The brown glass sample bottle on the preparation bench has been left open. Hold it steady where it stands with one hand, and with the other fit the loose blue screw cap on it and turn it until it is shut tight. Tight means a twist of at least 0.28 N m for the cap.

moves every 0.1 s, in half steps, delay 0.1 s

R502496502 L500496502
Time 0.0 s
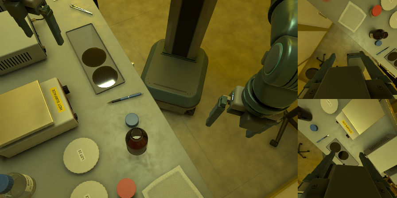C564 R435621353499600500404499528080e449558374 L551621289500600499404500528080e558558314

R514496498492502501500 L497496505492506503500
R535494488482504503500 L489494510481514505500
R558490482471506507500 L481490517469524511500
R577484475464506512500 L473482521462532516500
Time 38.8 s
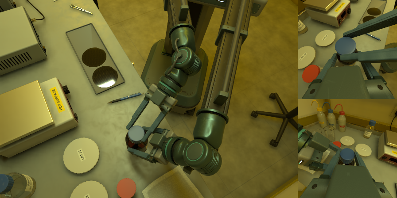C564 R496654296444547432422500563045e530624364 L497669296439571536551500586067e544624298

R498498500500506498516 L500494502500494500513
hold
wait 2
L500496502
hold
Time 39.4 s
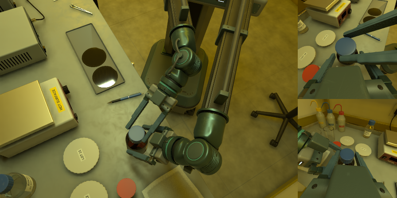C564 R496654296444547432423500564061e530624363 L497669296439571535549500587080e544624299

R506494509500500500500 L508492499500496502500
R516492524498496502500 L523488490503494504500
R525486540496490503500 L542482483503490508500
R534478555493486505500 L557474478504486512500
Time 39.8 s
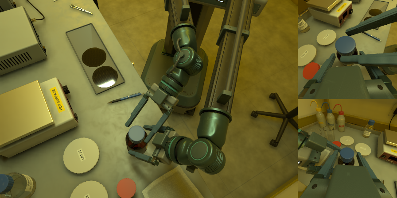C564 R498654298444547432423500564061e531624365 L499668295437570534547500588080e547624298

R537472565491484506500 L566468481507484515500
R535470565489484508500 L566462483507484519500
R528470556489488506500 L557462486507488519500
R519476539491492506500 L541470491504492513500
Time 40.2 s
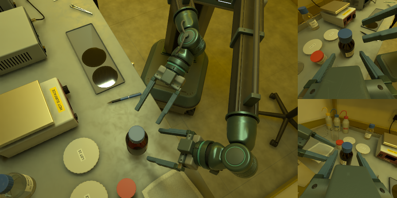C564 R505649310450540423416500555061e534624383 L512663290426561529537500593080e564624297

R510484523494494503500 L523480494503494508500
R504492510
R499496504 L500494502500500502500
R498496502
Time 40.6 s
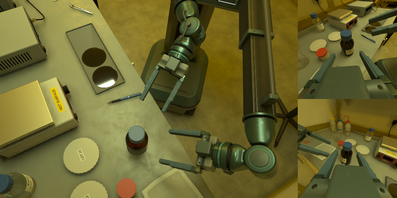C564 R508646315453535419414500551061e535624391 L518659288421555527533500595080e572624297

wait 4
R496496503
hold
hold
L500496502
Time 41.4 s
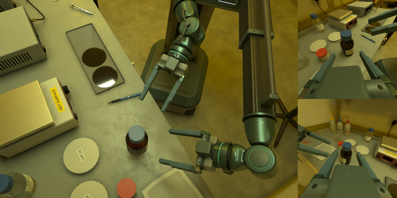C564 R508646316453535419414500551061e535624391 L518659289421555528533500594080e572624297

hold
hold
hold
hold
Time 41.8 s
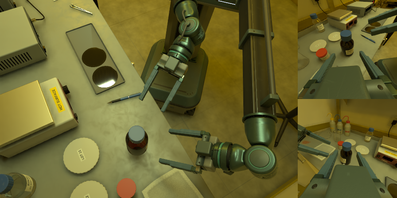C564 R508646316453535419414500551061e535624391 L518658289421554528533500594080e572624296

hold
hold
hold
hold
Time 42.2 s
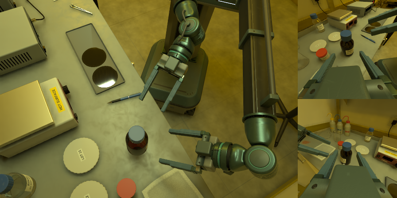C564 R508646316453535419414500551061e535624391 L518658289421555528533500594080e572624296

done
